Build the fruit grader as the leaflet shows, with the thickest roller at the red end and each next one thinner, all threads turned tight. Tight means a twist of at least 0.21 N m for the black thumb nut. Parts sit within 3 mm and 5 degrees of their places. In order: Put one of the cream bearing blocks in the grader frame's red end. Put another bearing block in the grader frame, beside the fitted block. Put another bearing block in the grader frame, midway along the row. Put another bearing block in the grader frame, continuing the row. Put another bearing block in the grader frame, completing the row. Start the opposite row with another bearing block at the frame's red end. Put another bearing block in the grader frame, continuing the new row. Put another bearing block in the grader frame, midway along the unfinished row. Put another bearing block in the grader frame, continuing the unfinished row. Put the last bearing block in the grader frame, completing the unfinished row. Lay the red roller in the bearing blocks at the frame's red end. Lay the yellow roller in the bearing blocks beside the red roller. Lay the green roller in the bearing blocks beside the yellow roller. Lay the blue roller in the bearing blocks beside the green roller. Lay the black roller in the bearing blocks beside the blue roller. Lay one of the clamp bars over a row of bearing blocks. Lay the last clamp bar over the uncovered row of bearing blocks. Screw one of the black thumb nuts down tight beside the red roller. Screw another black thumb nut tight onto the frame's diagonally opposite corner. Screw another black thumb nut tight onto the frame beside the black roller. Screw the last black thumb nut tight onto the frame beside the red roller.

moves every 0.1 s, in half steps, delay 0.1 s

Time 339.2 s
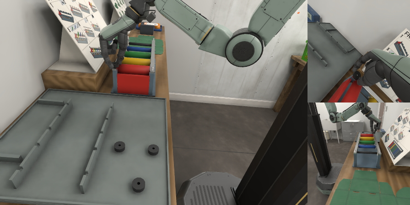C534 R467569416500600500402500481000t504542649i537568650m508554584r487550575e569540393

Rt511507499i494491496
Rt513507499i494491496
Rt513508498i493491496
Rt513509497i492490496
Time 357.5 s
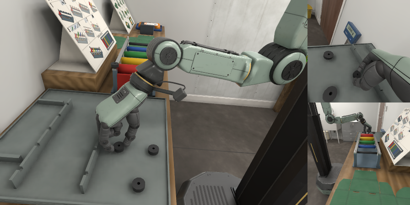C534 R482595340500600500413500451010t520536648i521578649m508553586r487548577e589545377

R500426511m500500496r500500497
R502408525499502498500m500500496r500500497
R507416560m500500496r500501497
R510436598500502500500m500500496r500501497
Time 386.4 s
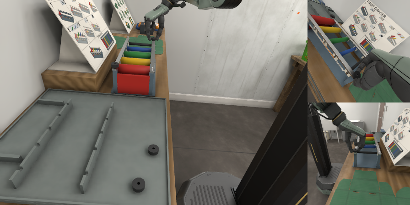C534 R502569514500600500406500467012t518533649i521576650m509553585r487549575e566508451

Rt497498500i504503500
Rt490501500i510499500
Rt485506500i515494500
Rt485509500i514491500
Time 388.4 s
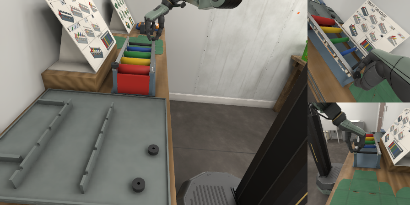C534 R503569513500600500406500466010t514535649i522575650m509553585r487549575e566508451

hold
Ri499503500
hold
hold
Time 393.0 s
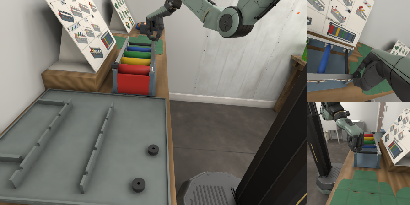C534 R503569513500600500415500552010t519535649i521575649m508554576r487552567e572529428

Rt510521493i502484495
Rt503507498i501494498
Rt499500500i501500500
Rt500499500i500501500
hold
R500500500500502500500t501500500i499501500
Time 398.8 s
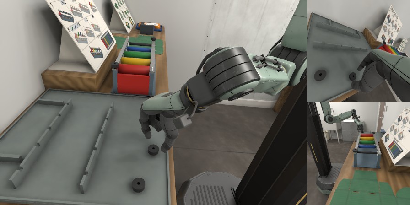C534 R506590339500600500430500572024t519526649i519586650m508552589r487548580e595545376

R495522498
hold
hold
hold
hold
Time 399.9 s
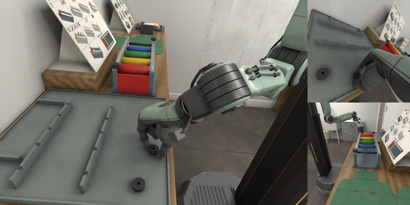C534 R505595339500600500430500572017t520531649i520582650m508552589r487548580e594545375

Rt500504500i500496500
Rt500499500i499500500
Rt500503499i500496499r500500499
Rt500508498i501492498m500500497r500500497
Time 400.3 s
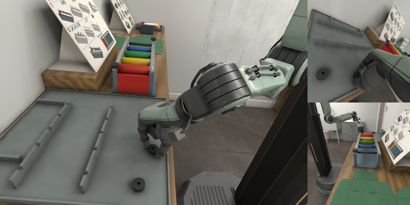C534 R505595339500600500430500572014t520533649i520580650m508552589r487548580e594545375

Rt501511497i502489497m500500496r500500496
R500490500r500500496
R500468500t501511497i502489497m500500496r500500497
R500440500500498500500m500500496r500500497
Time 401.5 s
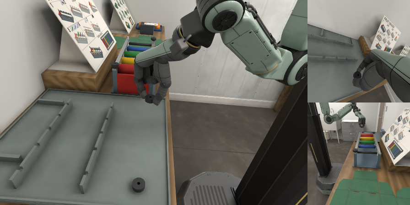C534 R500566361501600499423501563011t520535648i521578650m508553577r487550569e597545378

R478496601503488501500
R478498601503488501500
R478496601502490504500
R478496601502488504500
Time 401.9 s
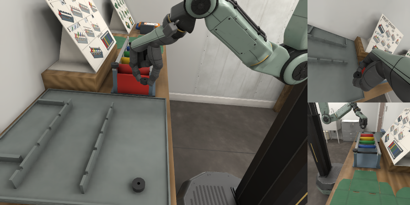C534 R495565383501600499417501556012t520535648i520578650m508554576r487552568e599545379

R478496601503488501500
R477496604503488501500
R476496606501488502500
R477496612501486502500
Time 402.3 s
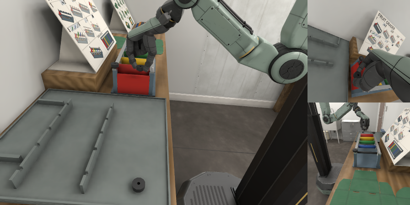C534 R491564406501600499412501548012t520535648i520578650m508554576r487552568e594545380

R474496620503486501500
R473494625503486501500
R473494625503486501500
R473494625503486501500
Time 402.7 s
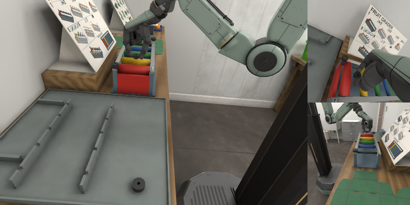C534 R485563432500600499407501538012t520535648i520578650m508554576r487552568e583543388

R474494622500486500500
R474494622500486500500
R473494625503486501500
R474492622503488501500
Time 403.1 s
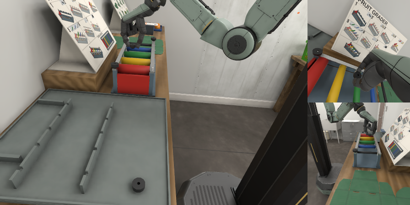C534 R479562459501600499404501527012t520535648i520578650m508554576r487552568e570538405

R476492620501490502500
R475494613501490502500
R477494604503492501500
R478494595503494501500
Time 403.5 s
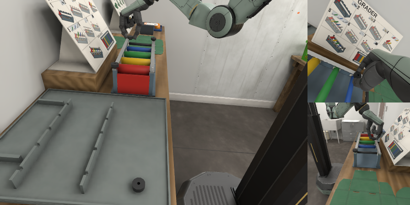C534 R474561486500600499402501517012t520535648i520578650m508554576r487552568e559526424

R479498583503494501500
R482500575503496501500
R485504565503496501500
R487514551
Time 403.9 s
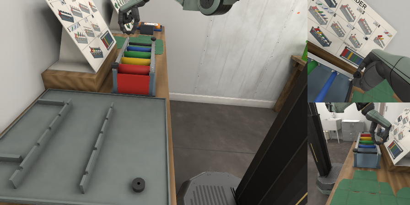C534 R470561506500600499401501513012t520535648i520578650m508554576r487552568e552511440

R490520533
R495514513
hold
hold
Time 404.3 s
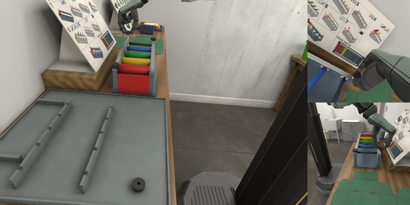C534 R468564514500600500401500511012t520535648i520578650m508554576r487552568e550502447

hold
hold
R501502497499500503500
R503504497t500511498
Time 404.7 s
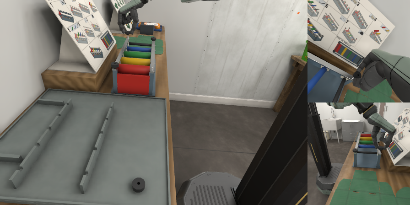C534 R468564514500600500401500512012t520535648i520578650m508554576r487552568e550503446

R503504497500500504500
R500504496
R501506497
R500508500
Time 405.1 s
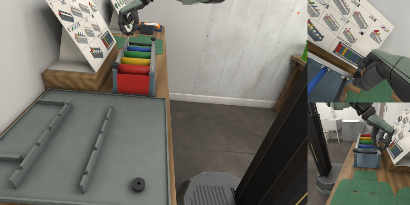C534 R468565513497600500401497512012t519534648i521578650m508554576r487552568e551505445

R500510500
R500508500
R500506500
R500506500
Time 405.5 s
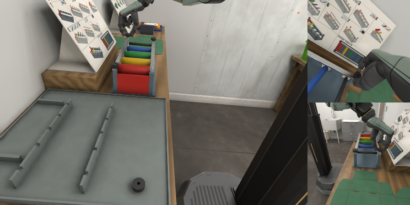C534 R468567513497600500401497512012t519534649i521578650m508554576r487552568e551504445

R499508498
R499508498
hold
hold
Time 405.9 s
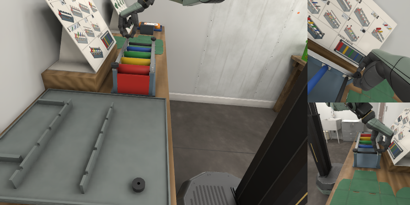C534 R468568513497600500401497512012t519534648i521577650m508554576r487552568e551504445

R503500501499500498500t501508498i501492498
R506498504500500496500t500502500i500498500
R516498517t500499500i500500499
R530496529i500499500
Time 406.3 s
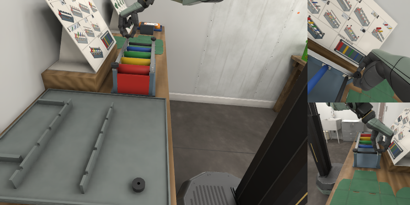C534 R468568513499600500401499511012t519535648i520579650m508554576r487552568e550504446

R542498526t500498500i500498499
R547500512499500498500t500498500i501496499
R545502489t500495500i501497499
R535500470t500494500i500499499m500499505r500498504
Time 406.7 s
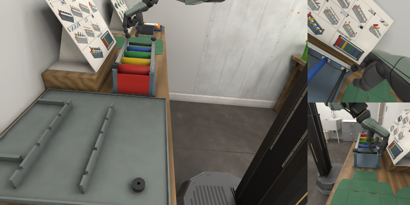C534 R476567518500600500401500512016t519533648i520584650m508554576r487552568e554504448

R517500458i500501499m500499507r500497507
R498502455i500503500m500501508r500497508
R480502465m500500504r500499507
R467502475i499505501m500500503r500500505
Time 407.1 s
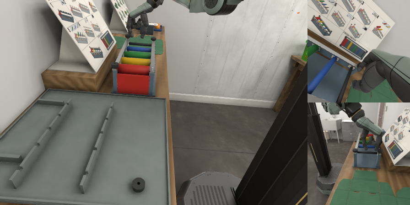C534 R480567511500600500401500512021t519528648i520582649m508553582r487549574e558514441

R459500491t501500500m500500503r500500503
R458498509i499506501
R468498527m500500503
R484500538
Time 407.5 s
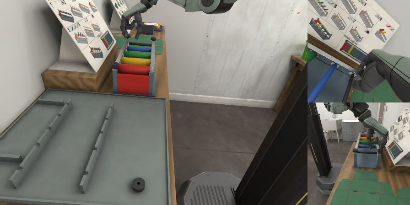C534 R472568508500600500401500511023t519528648i520586650m508553586r487549579e554511441

R504500540i500498500m499500502
R520498537i500497500m499500502
R532498523i500497500
R540500507i500496499m500500501
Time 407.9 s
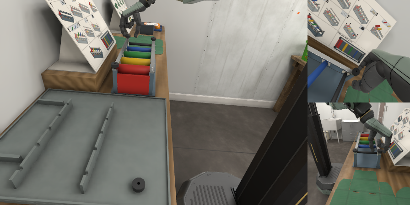C534 R472568517500600499401500511024t520528648i519588650m508553589r487549579e551502448

R538500488
R534500472i501494499
R517502458i501493499
R498502451i500496500
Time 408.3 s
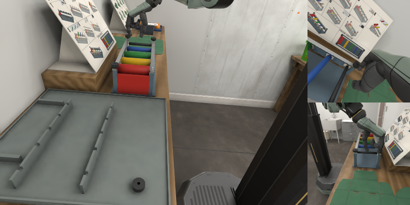C534 R480567516500600500401500512022t520528648i520586650m508553589r487549579e557510445

R478502459
R465502474i500501501
R460502493i500503500
R464500511i500502500
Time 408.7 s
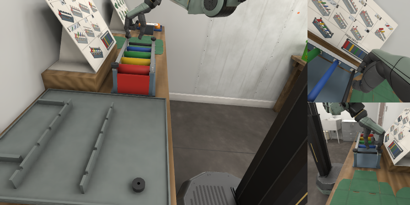C534 R476568507500600500401500512021t520527648i520582650m508553589r487549579e557514439

R470496526i499502500
R483498536
R501498543i499503500
R520500541i499501500
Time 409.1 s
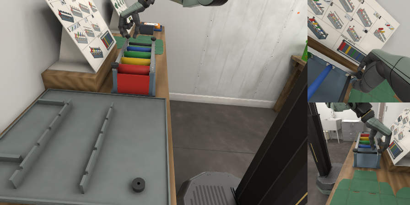C534 R470568512501600499401501511022t520528648i520585650m508553590r487549579e551505445

R534500524i499499500
R543498508
R540500487i500497500
R531500471
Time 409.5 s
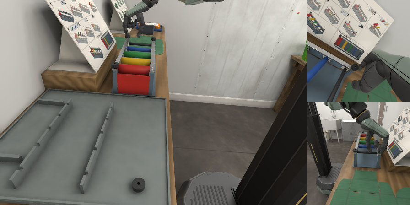C534 R476568518500600500401500512024t520528648i519589650m508553590r487549579e554504448

R517502458i501494499
R499502452
R478502459
R465502474i500501500
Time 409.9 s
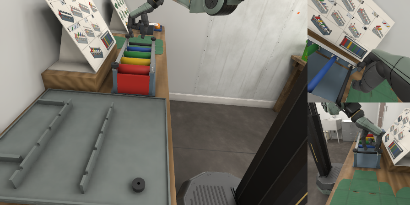C534 R480567511500600500401500512021t520527648i520583650m508553589r487549579e559514440

R457502492i499503500
R461500510
R470498526
R484498538i500501501
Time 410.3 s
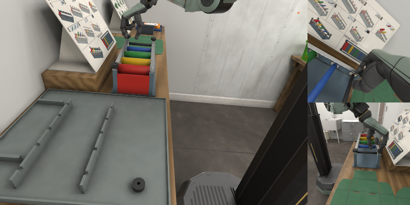C534 R472568508500600500401501511022t520528648i520584649m508553590r487549579e554511441

R503498542i499501501
R520498537
R534500524
R541500509
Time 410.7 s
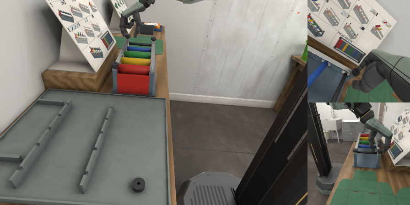C534 R472568516500600499401501511023t520528648i519587651m508553590r487549579e551502448

R540500487i500497499
R533500470i500496499
R517502458i501495499
R497502453
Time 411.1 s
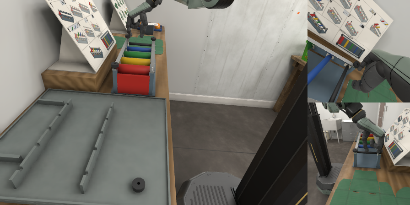C534 R480568516500600500401500512022t520528648i520585650m508553590r487549579e557510444

R478502459
R465502474
R458502494i499502500
R461500510i499502500
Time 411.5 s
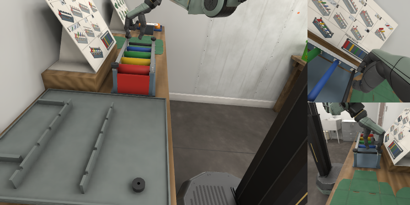C534 R476568507500600500401500512021t520528648i520583650m508553590r487549579e557514439

R472498525
R481498537i499504501
R492498527
hold
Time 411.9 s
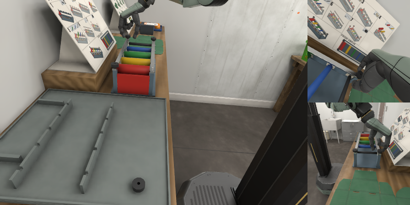C534 R470568512501600499401501511022t520528648i520585650m508553590r487549579e551505445

R502500499
Ri500499500
hold
hold
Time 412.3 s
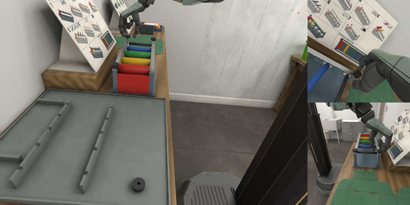C534 R470568513500600500401500511023t520528648i520586650m508553590r487549579e551504446

R509500516
R521500528
R534498524
R543500510i500496499
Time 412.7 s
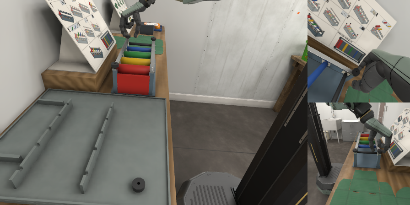C534 R471568516500600500401500511023t520528648i520588651m508553590r487549579e551502448

R541500489
R533500470i501494499
R517502458
R497502453
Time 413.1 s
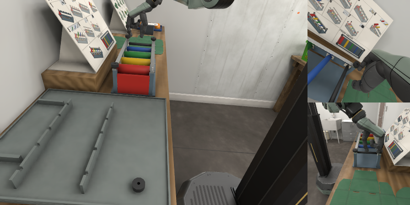C534 R480568516500600500401500512022t520528648i520584650m508553590r487549579e557510444

R479502461
R465502474i499501500
R460502493i499502500
R462500512
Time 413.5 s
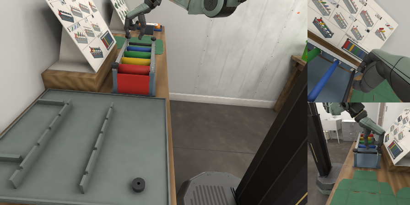C534 R476568507500600500401500512021t520527648i520582649m508553590r487549579e557515439

R472498525
R484496538
R501498543i499503501
R519498540
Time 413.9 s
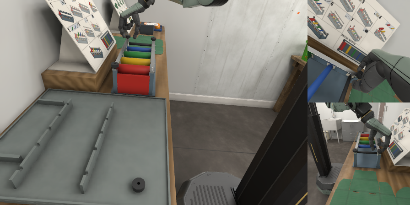C534 R470568512501600499401501511022t520528648i520585650m508553590r487549579e551505445

R535500526
R543498510i500498500
R540500487i500497499
R531502471i501495499
